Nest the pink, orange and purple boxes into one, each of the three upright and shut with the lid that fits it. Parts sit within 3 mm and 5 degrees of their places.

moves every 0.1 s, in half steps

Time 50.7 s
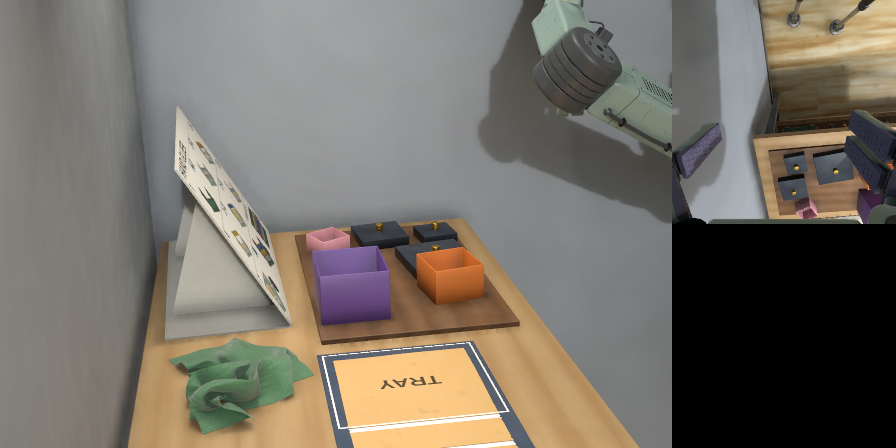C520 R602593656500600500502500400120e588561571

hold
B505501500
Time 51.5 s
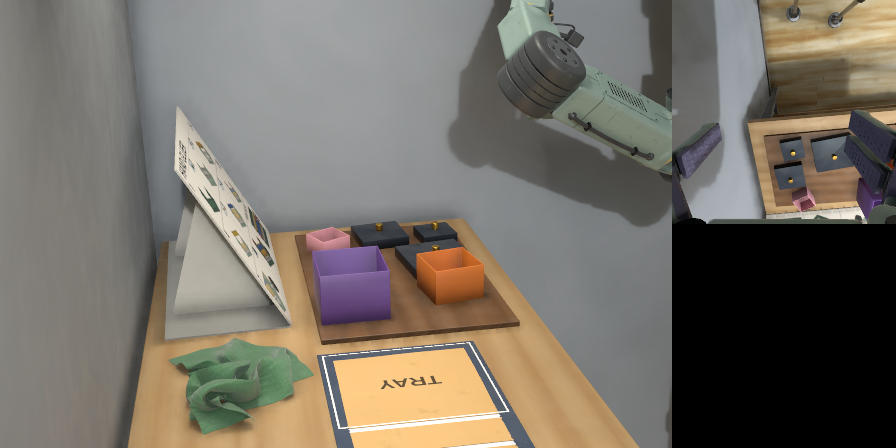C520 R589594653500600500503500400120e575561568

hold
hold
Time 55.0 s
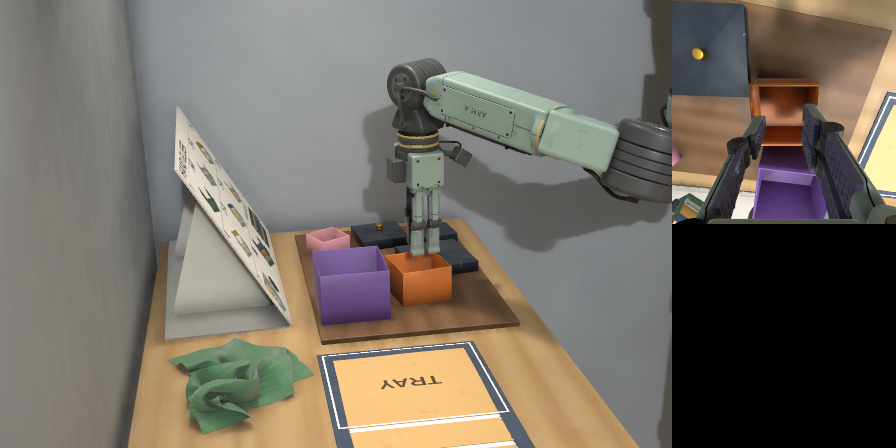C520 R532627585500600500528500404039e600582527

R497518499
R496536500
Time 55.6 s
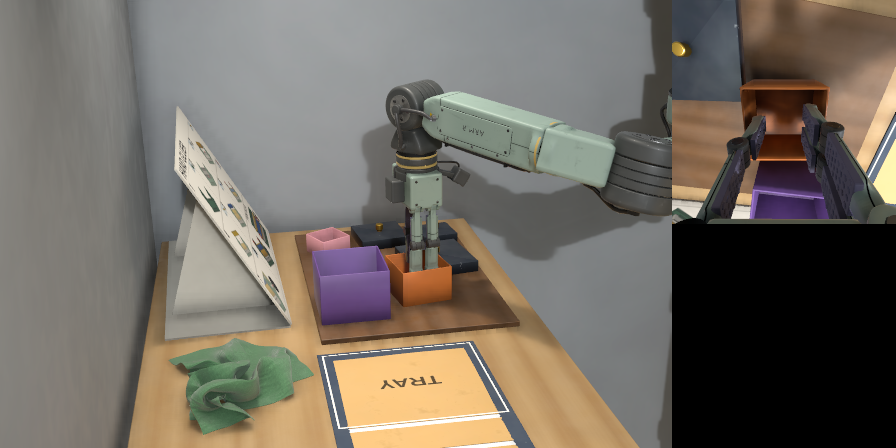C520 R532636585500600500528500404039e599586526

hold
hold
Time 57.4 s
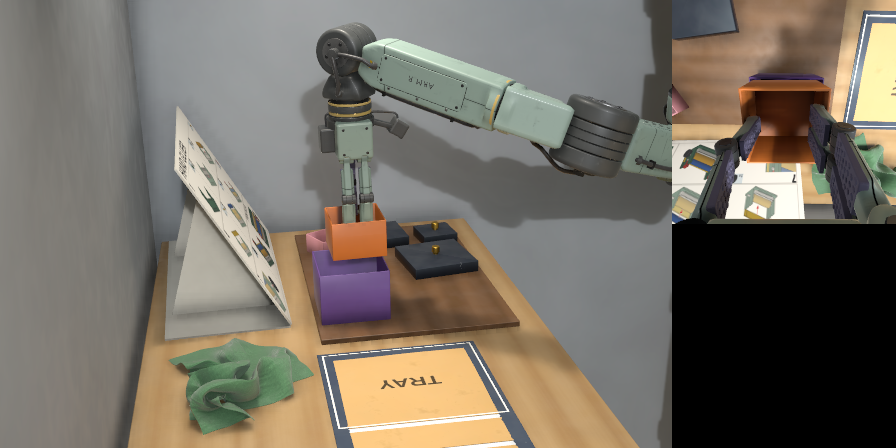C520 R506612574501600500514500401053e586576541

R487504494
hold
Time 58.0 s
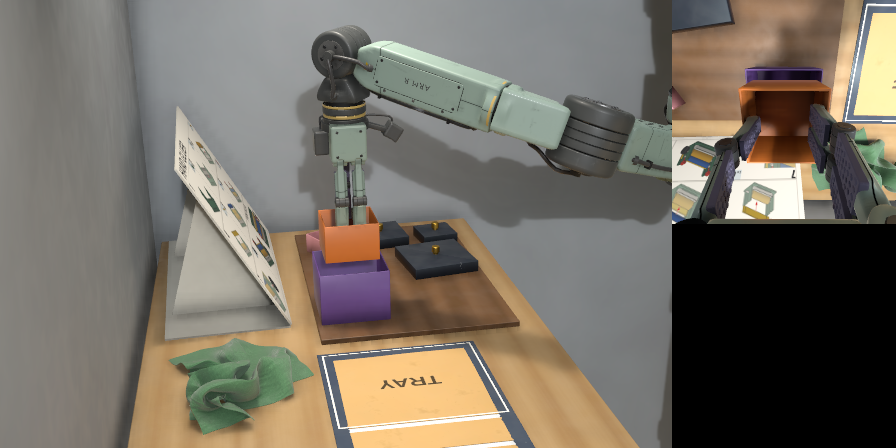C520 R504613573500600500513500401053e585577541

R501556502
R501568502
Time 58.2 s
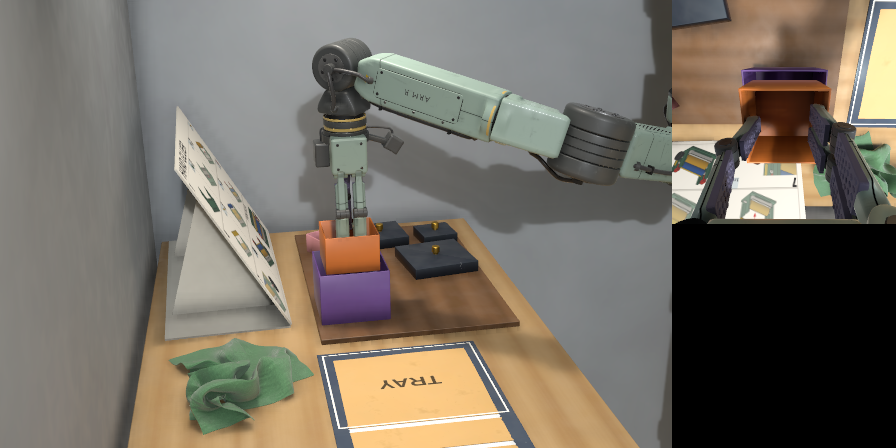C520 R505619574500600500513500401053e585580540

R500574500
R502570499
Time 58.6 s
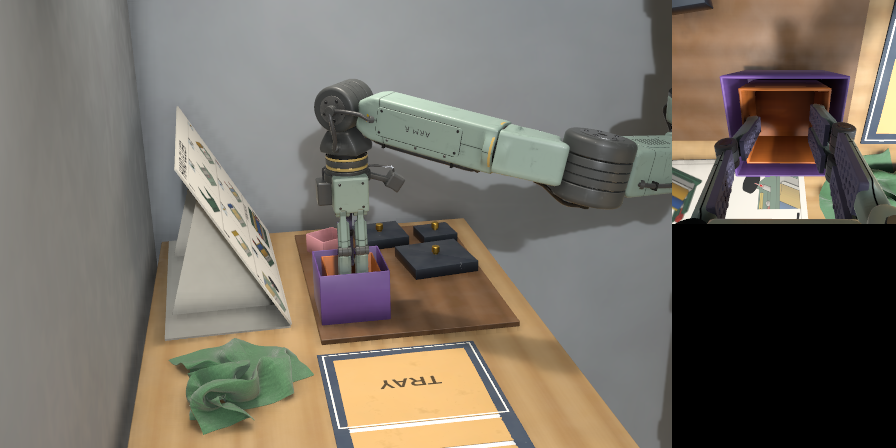C520 R505633573500600500513500401053e586587537

R498518501
R500508500
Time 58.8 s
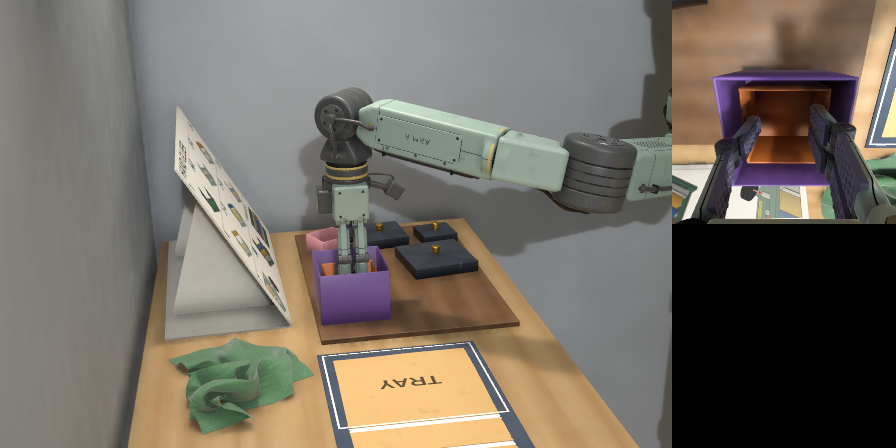C520 R505635574500600500513500401053e586588536

hold
hold
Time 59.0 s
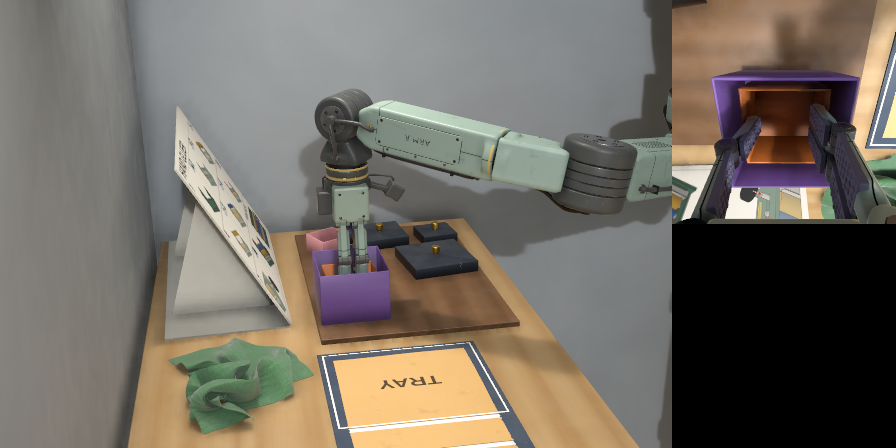C520 R505635574500600500513500401053e586588536

hold
R500500500500500500490
hold
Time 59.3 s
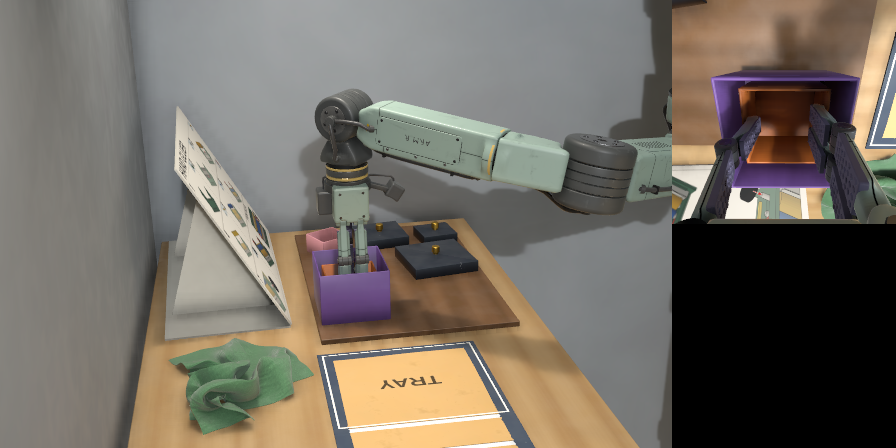C520 R505636573500600500513500401052e586588536

hold
hold
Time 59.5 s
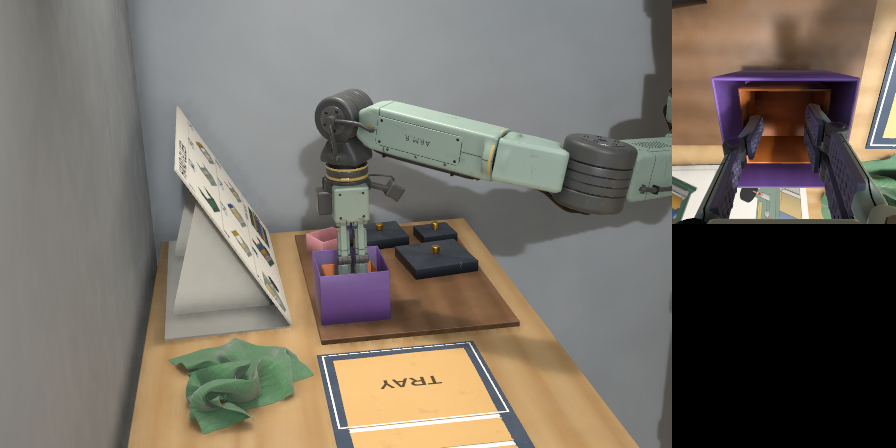C520 R505636574500600500513500401044e586588536

hold
hold
R500482500500500500472
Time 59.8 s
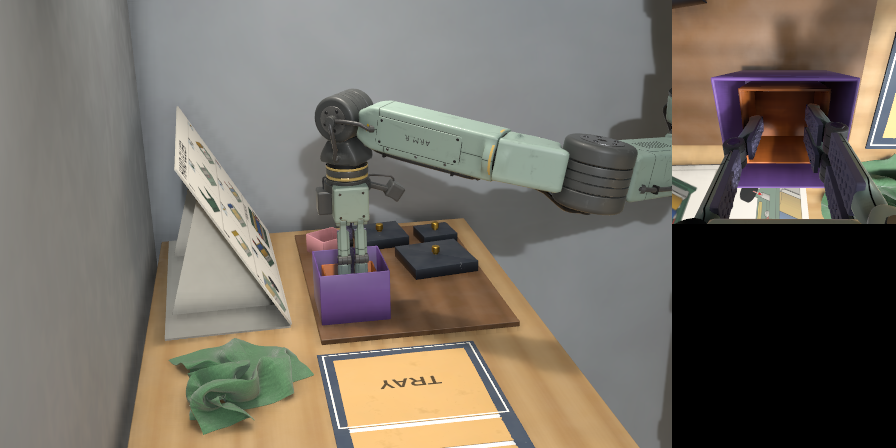C520 R505636574500600500513500401044e586588536

R500450500
R499434509
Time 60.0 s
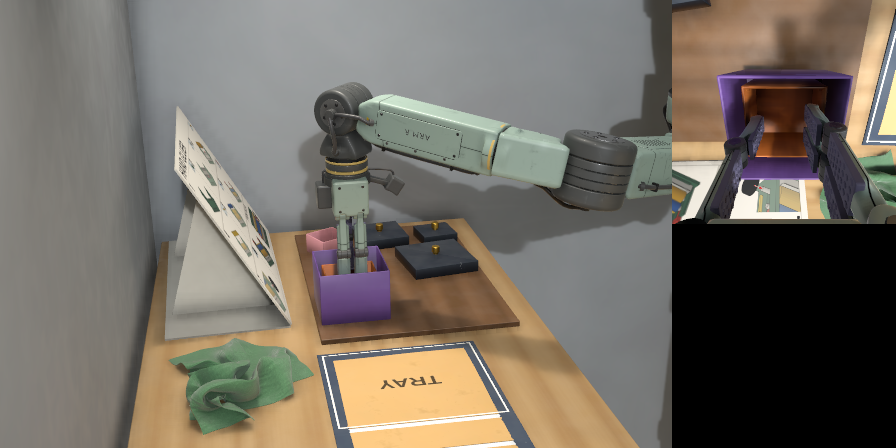C520 R505631573500600500513500401039e586586537

R496442523500496500500
R492464548500490500500
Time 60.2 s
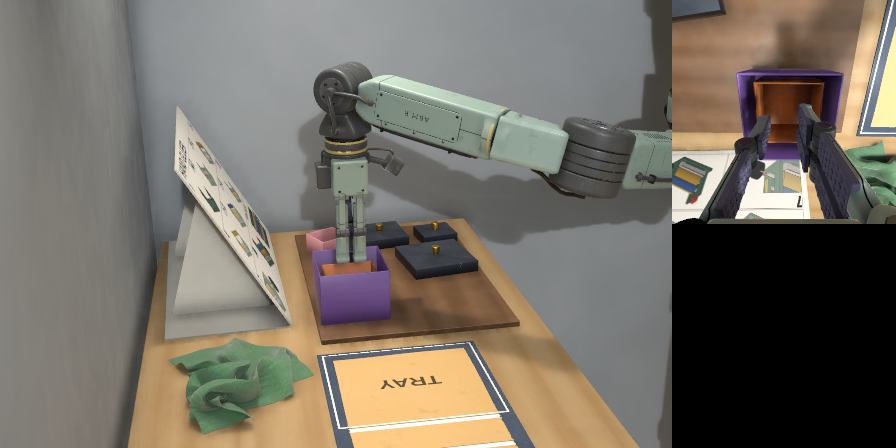C520 R504625576500600500514500401024e585583539

R487484580500482500500
R483500603500478500500
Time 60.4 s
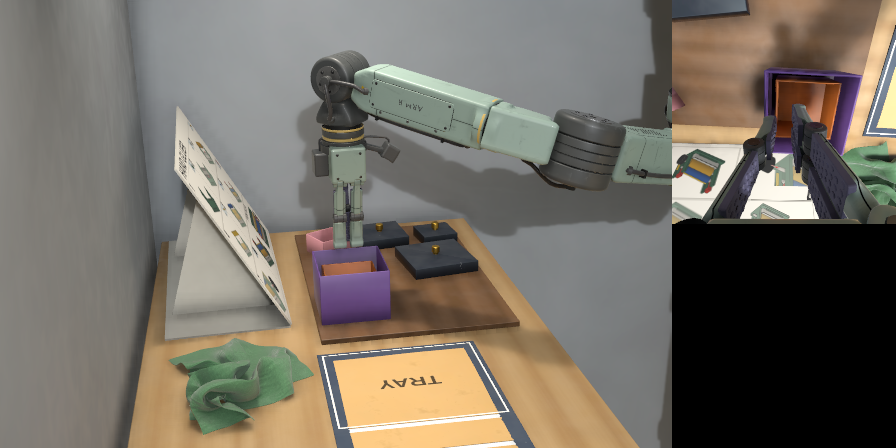C520 R503622583500600500520500402016e582581543

R482512611500476500500
R482518611500476500500
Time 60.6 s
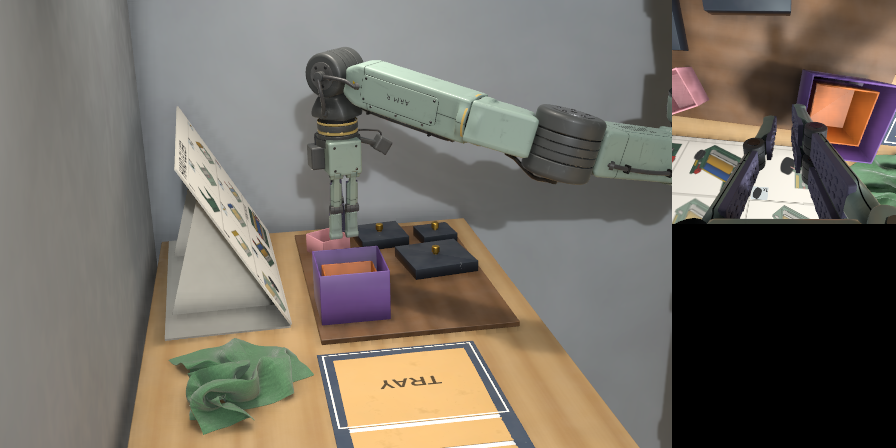C520 R501624595500600500529500404016e577581549

R481520610500476500500
R481522610500476500500
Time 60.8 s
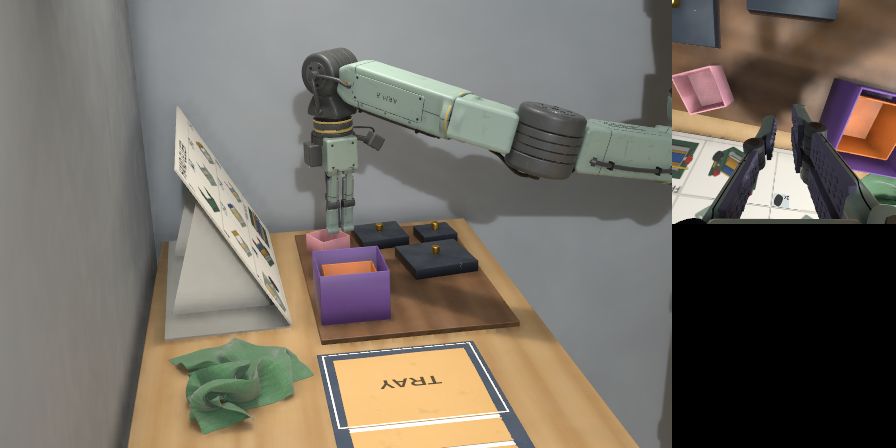C520 R499626606500600500537500407016e572581556

R482528611500476500500
R484528600501478502500
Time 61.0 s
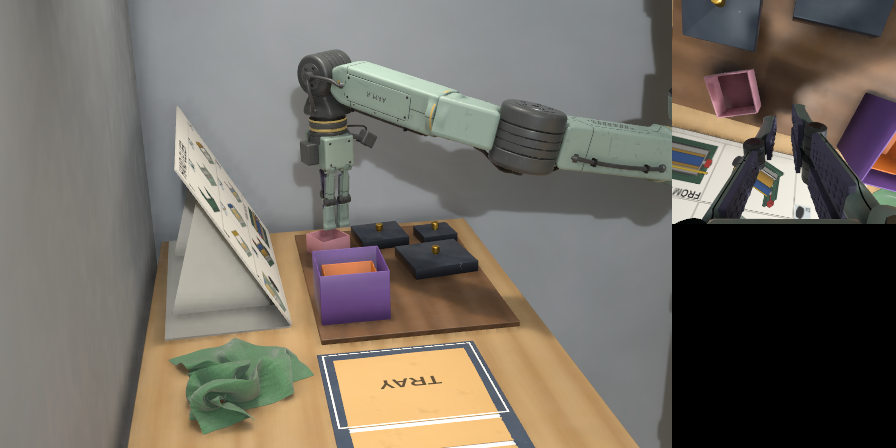C520 R497628618501600500545499411016e568582565

R485526587501480502500
R490520564501486502500
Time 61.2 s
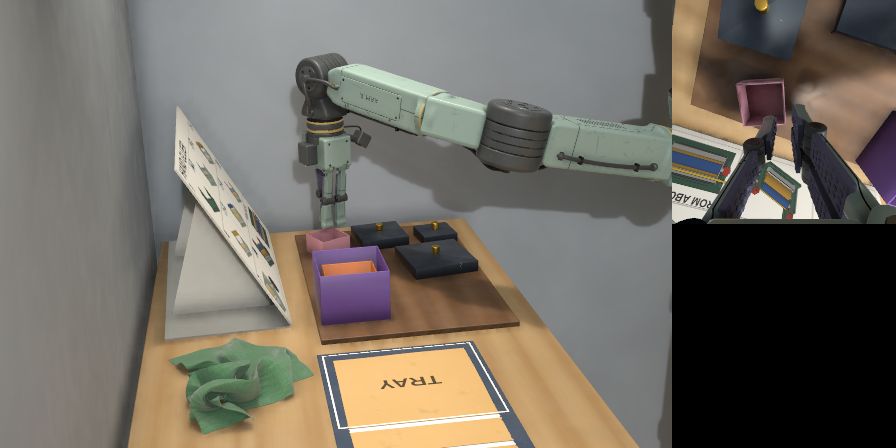C520 R496631628500600499552499414016e565583572

R495514538501492502500
R497506516
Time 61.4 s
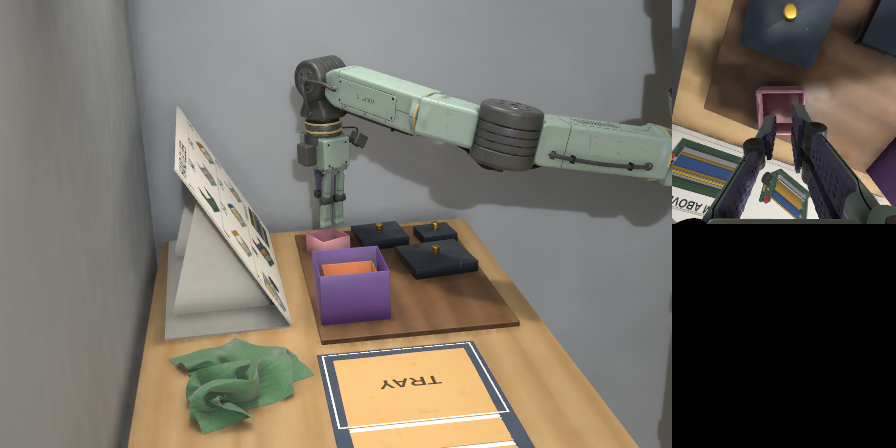C520 R495633633500600499555500416016e564584575

hold
R501500502502500499500
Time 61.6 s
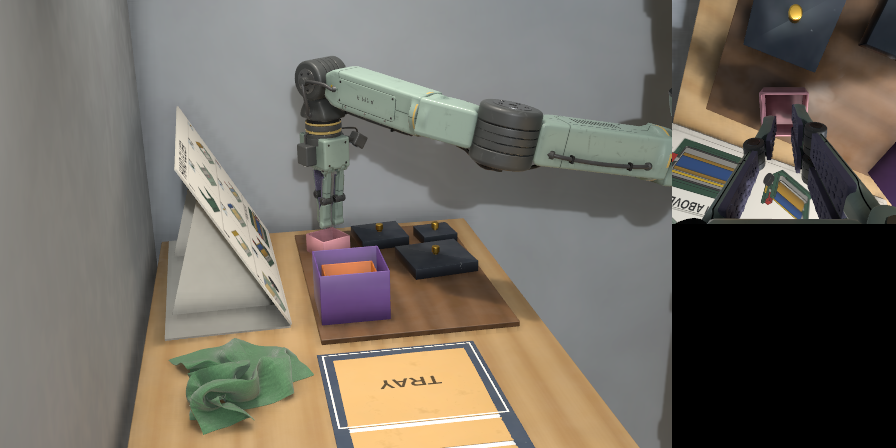C520 R495633633500600500555500416016e564584575

hold
hold
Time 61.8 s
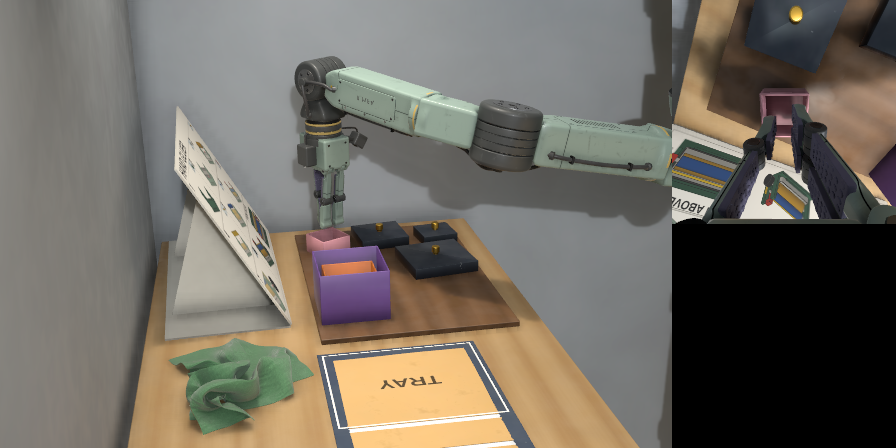C520 R495633633500600500555500416016e564584575

R499518498
R497534499
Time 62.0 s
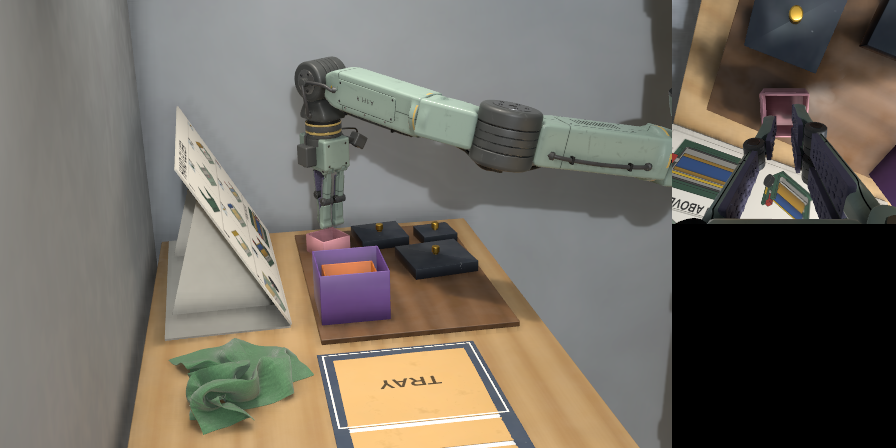C520 R495634633500600500555500416016e564585575

R498542501
R500534500500500500515
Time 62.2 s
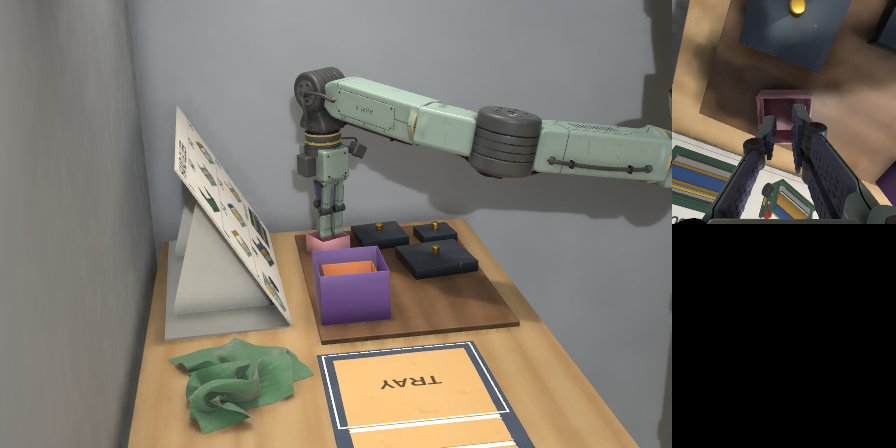C520 R495639633500600500555500416016e563587575

R500522500
R499510498
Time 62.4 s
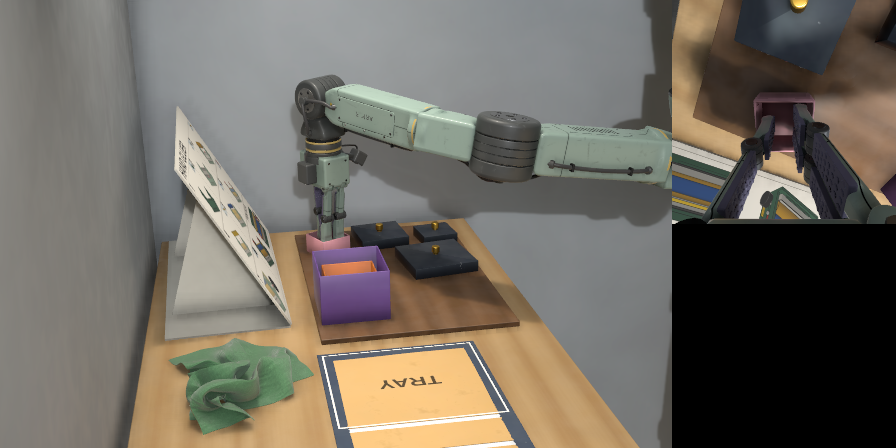C520 R495641633500600500555500416022e563588574

R500504500
hold
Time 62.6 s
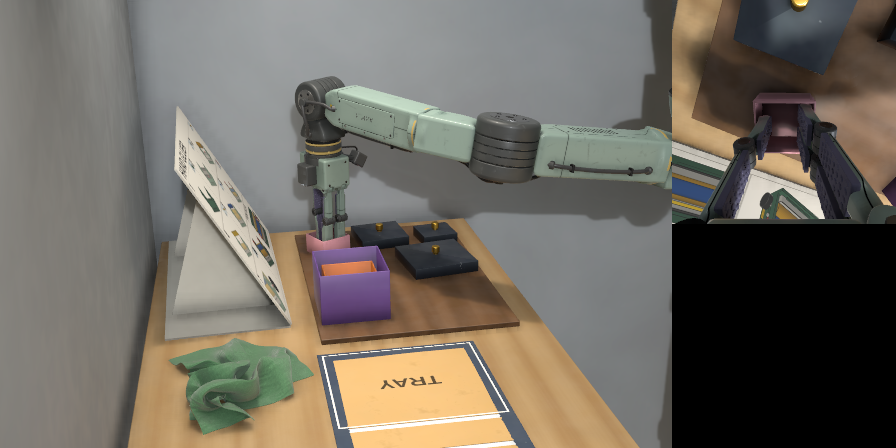C520 R495642633500600500555500416029e563589574

hold
R503470484500502500500
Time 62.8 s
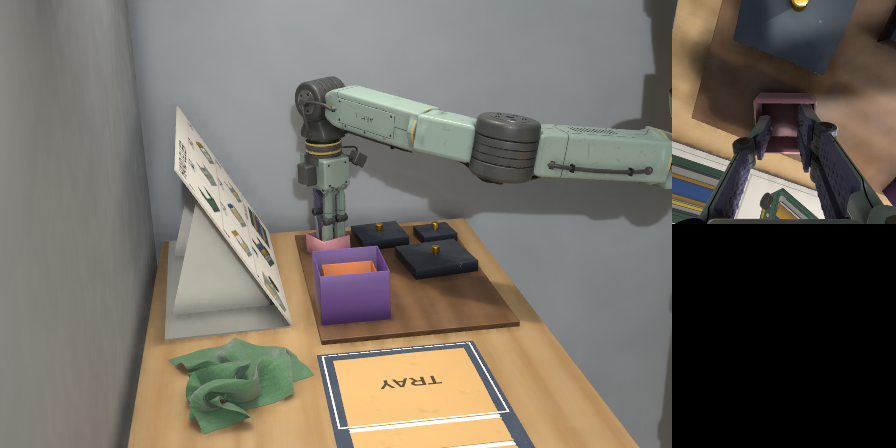C520 R495642633500600500555500416029e563589574

R508442463500508500500
R512426434500514500500
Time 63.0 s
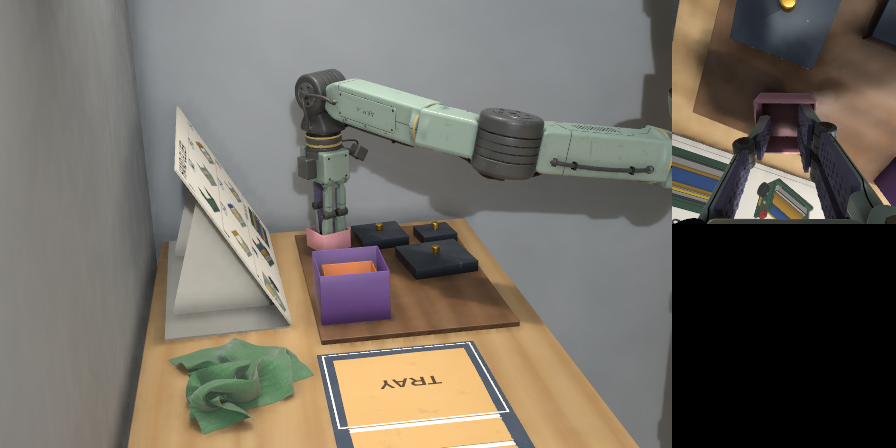C520 R495636630500600500553500415029e564586572

R513432416500518500500
R514442401500520500500
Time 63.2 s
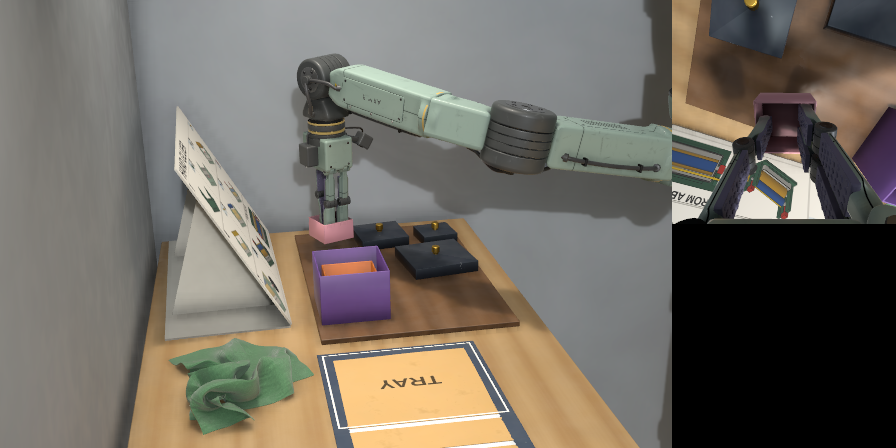C520 R497629621500600500547500412029e568582566

R516450400499522498500
R516456396499522498500
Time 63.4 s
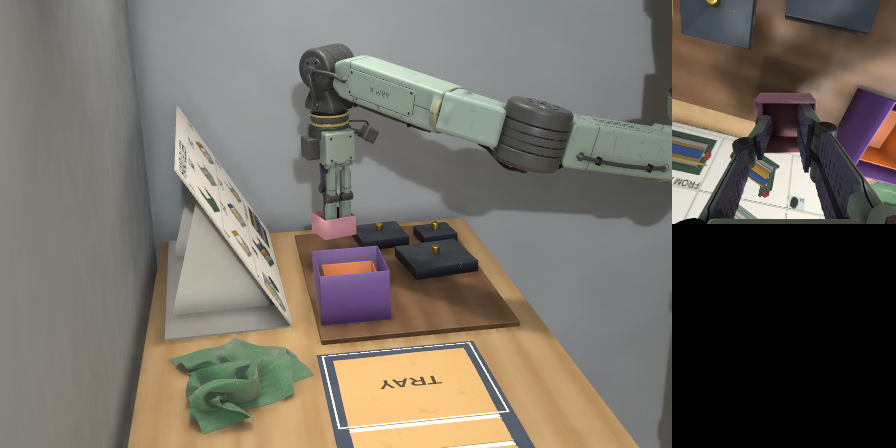C520 R498623610500600500540500408029e571580559

R518460393500524500500
R518470389500524500500
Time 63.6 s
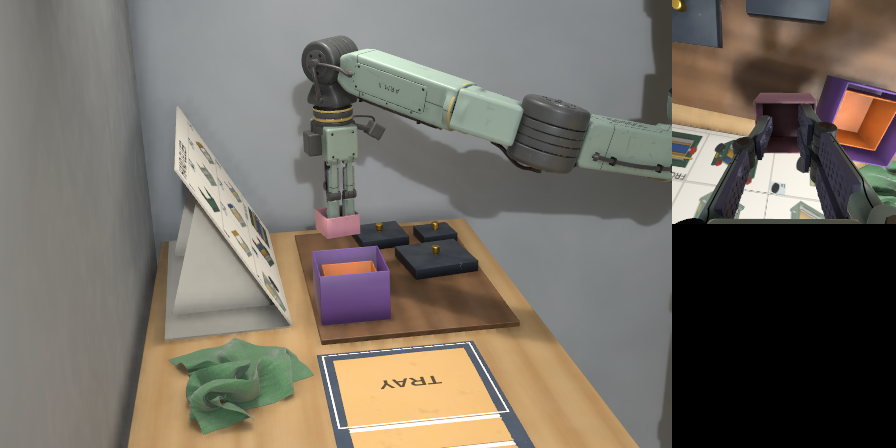C520 R500619599500600501532501405029e576578552

R519478390497524499500
R516492400497522499500
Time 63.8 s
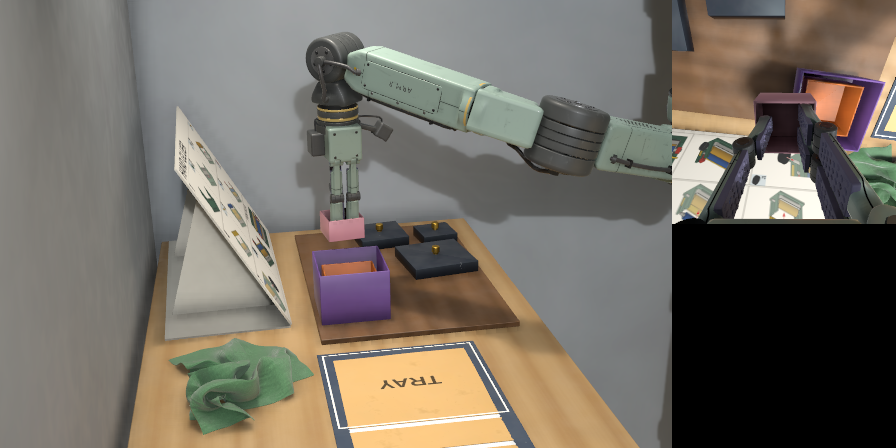C520 R502617587500600500524500403029e580578546

R513504414500518500500
R508510441500512500500
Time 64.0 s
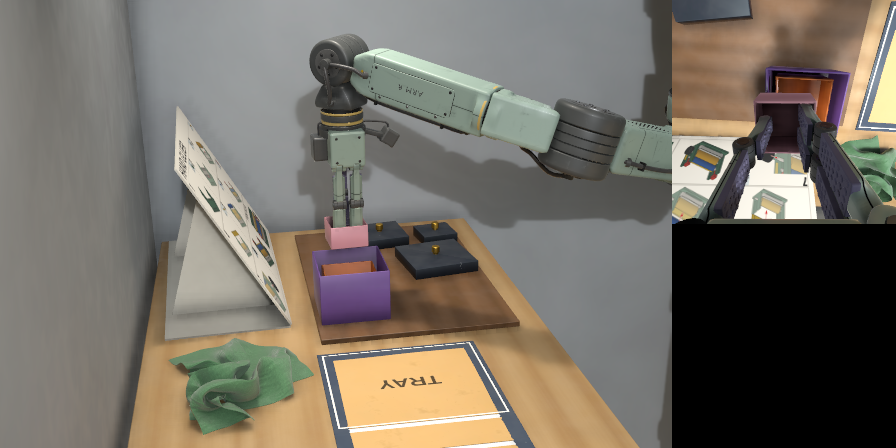C520 R504617578500600500517500401029e584579542

R506508466500508500500
R502504489
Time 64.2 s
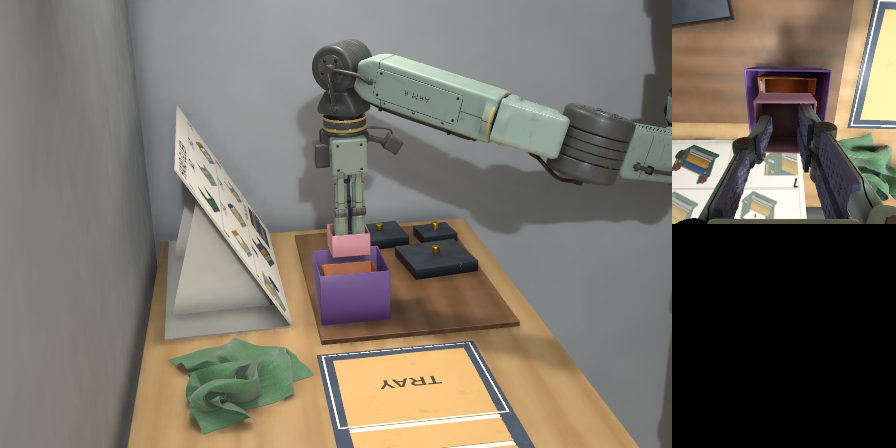C520 R504618574499600500514501401029e585579540

hold
hold
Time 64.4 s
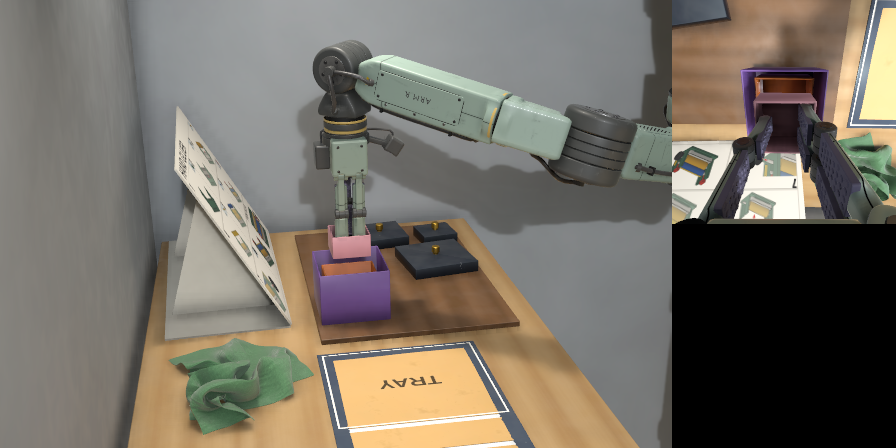C520 R504618573500600500513501401029e586579540

hold
R501516502
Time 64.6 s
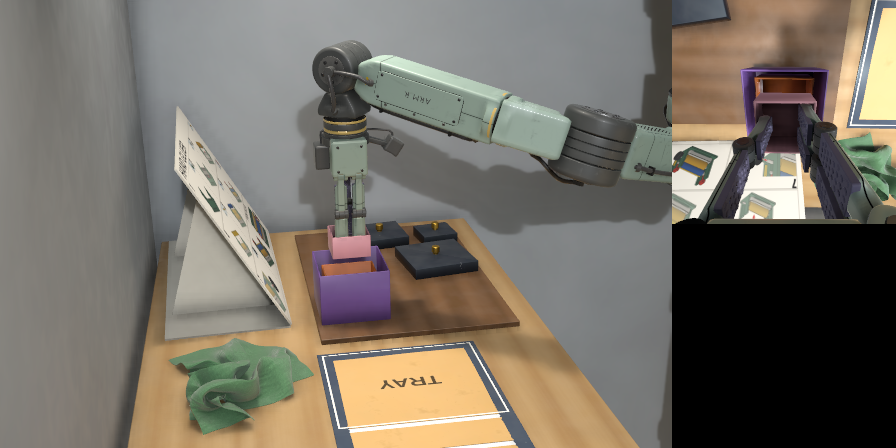C520 R504618573500600500513500401029e586579540

R501534502
R500556500
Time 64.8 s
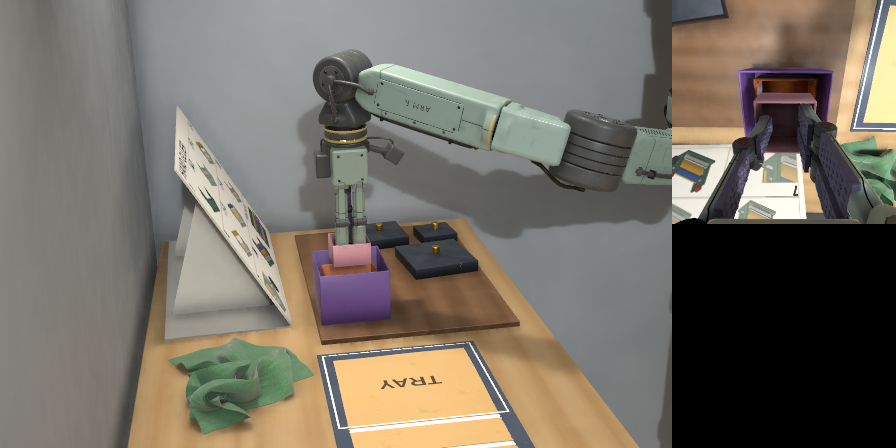C520 R504623574500600500513500401029e586581539

R500566500
R500570500
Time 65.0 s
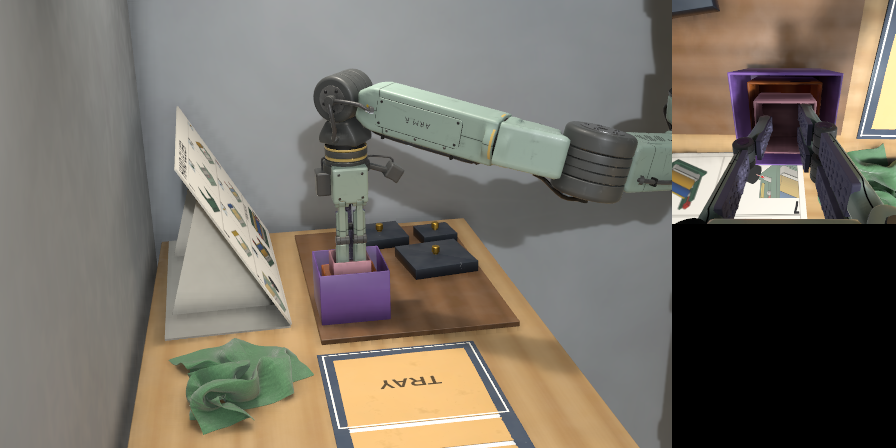C520 R504630574500600500513500401029e586584537

R500566500
R500554500
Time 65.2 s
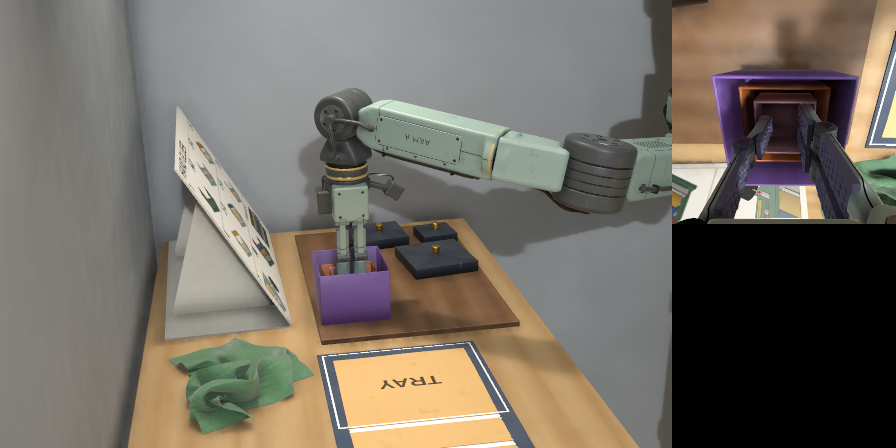C520 R504637573500600500513500401029e586588536

R501538502
R500518500
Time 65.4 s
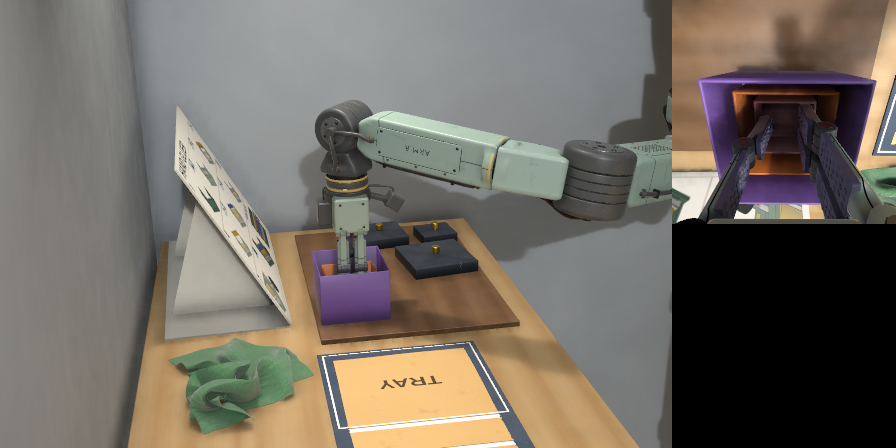C520 R504640574500600500513500401029e586590536

R500506500
hold
hold
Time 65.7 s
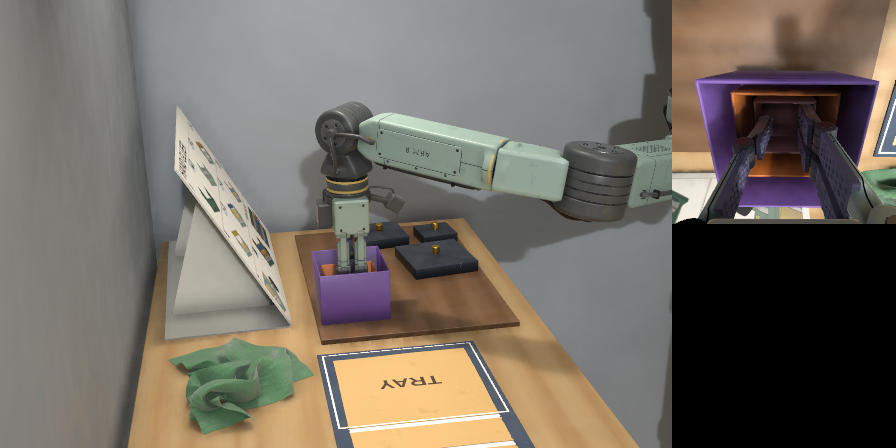C520 R504640574500600500513500401029e586590536

R500502500499500498490
hold
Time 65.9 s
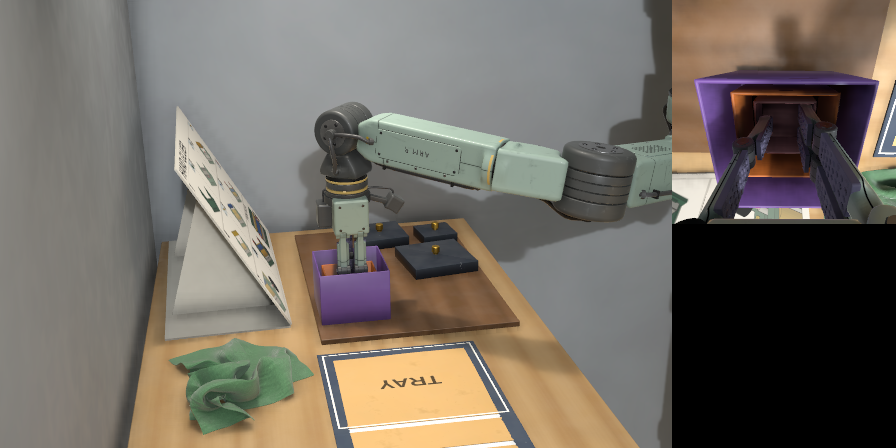C520 R504640574500600500514500401028e586590536

hold
hold
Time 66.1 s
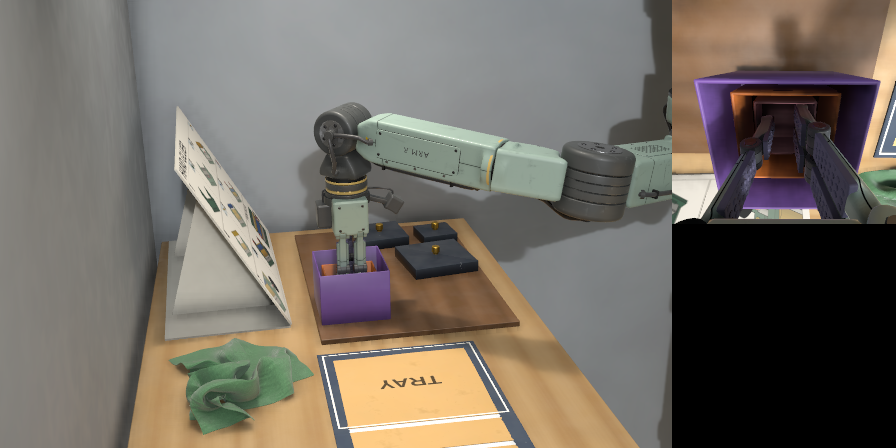C520 R504641574500600500513500401020e586590536

hold
hold
R501480502
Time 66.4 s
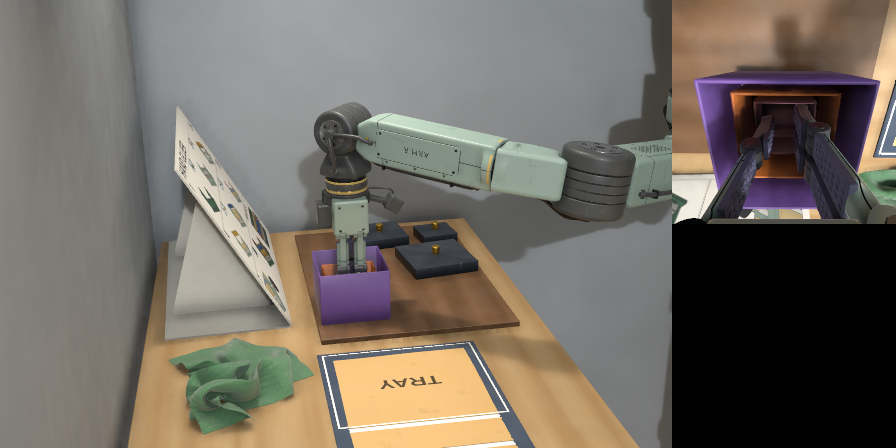C520 R504641574500600500513500401020e586590536

R501446504
R507424514
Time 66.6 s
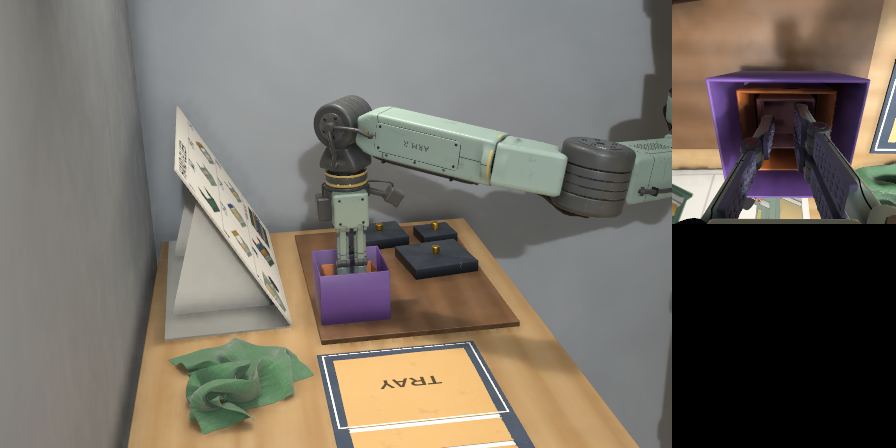C520 R505636574500600500514500401020e586588537

R518422532501498502500
R531440555500498500505
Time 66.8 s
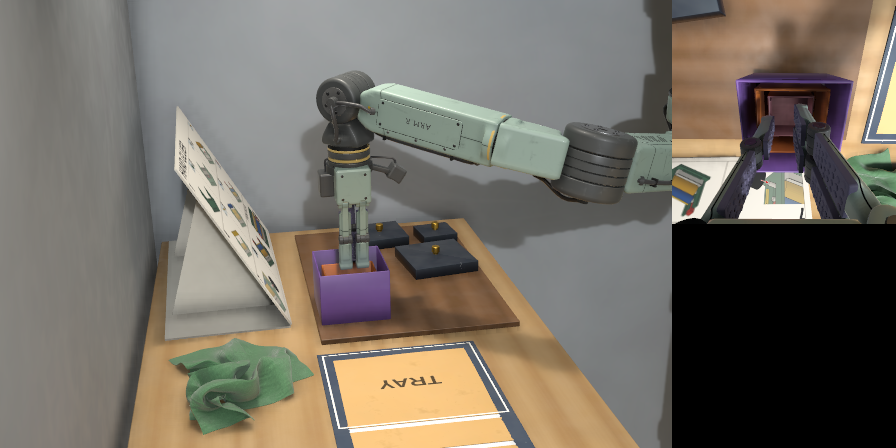C520 R506627577500600500514500401020e586584538

R543462576500496500500
R550480594500496500500
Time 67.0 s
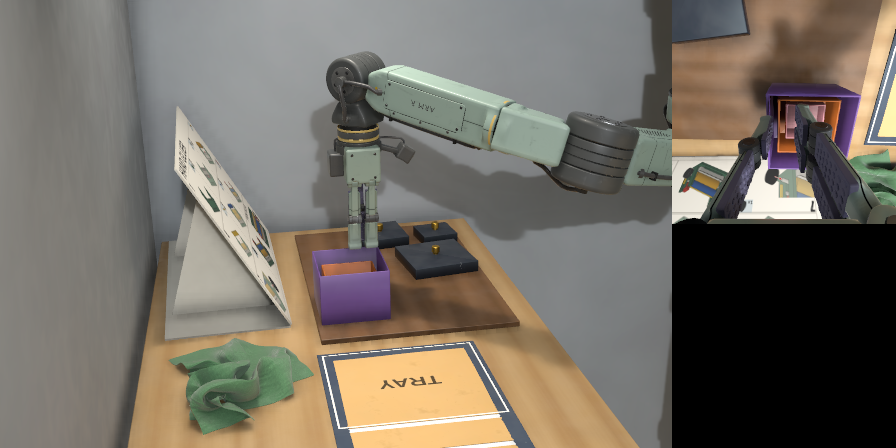C520 R511623585500600500515500401025e586581538

R554496597500496500500
R554504597499496498500
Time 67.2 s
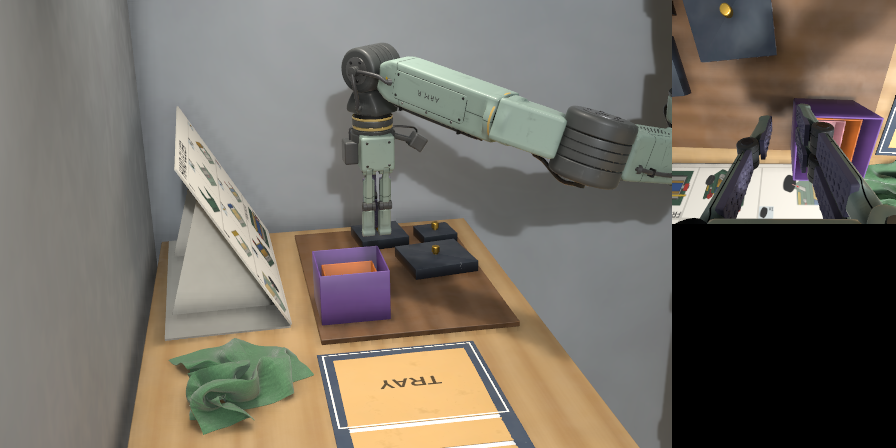C520 R516622595499600500517500401025e586580539

R555512597501496497500
R554516597502496499500
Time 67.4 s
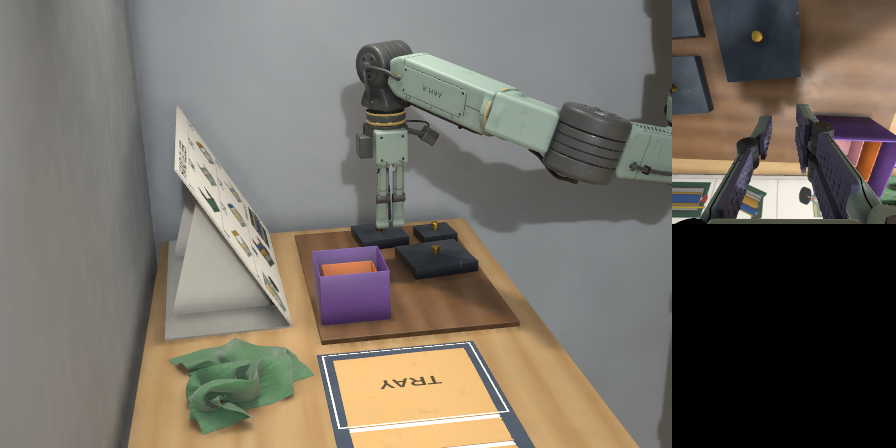C520 R522623605500600499518499402025e584579541

R554520597502496499500
R554522597502496499500
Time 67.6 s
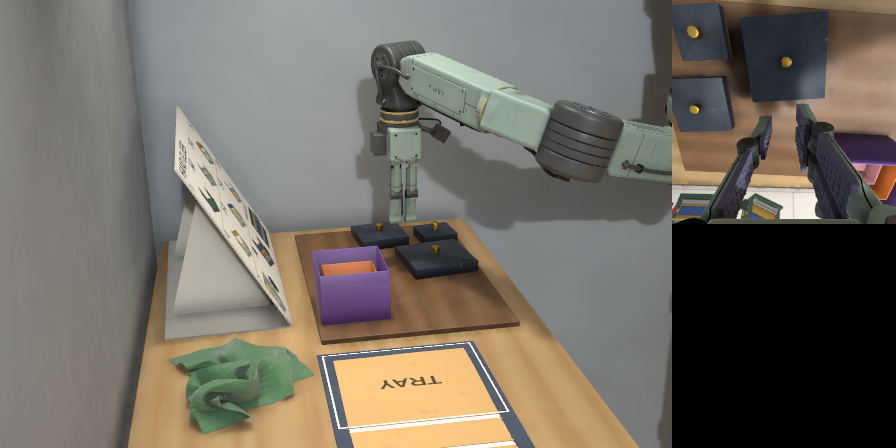C520 R528625616499600500520500402025e582579544

R552524594502494499500
R554524593
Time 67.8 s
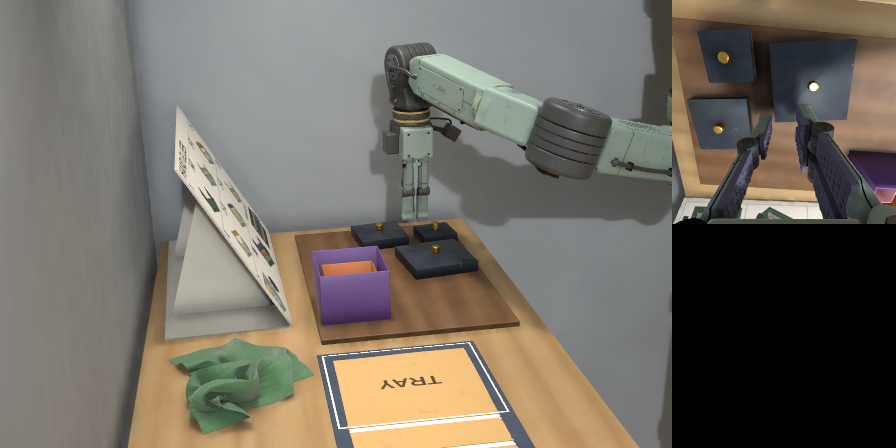C520 R534628626499600500522500402025e579579548

R551524590499496498500
R545522579
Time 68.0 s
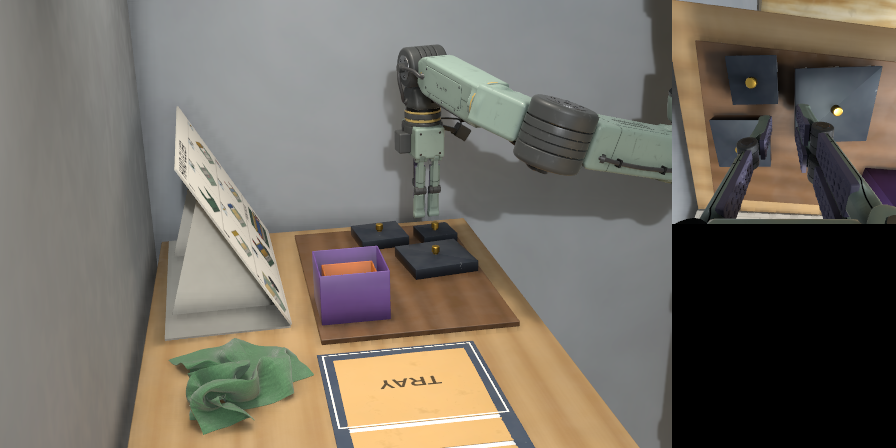C520 R539630635500600499523500403025e575578553

R534518562502498499500
R521510539503498501500
